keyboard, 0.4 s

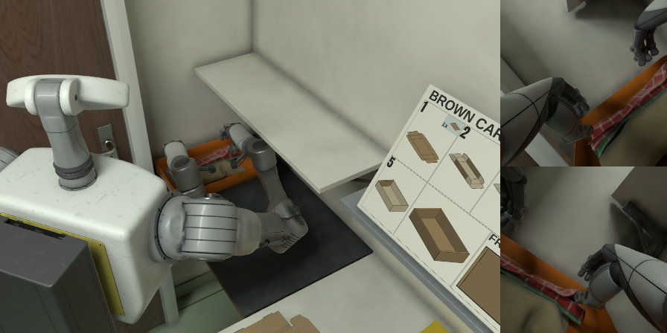R -85 1022 1365, -31 78 55, -38 -63 68, 31, tips 15 28 134, 25 75 136, 7 74 135, -11 74 131. L -249 1021 1266, -20 84 51, 31 54 -78, 29, tips 15 -28 134, 25 -73 135, 6 -73 135, -11 -73 131. Base. Camera 1108, 0 64 77, 100 1 0

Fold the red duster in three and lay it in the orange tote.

R> d3 r1 s5 L> d2 s4 k1 l1 x1 thumb 0 -1 0 index 0 1 0
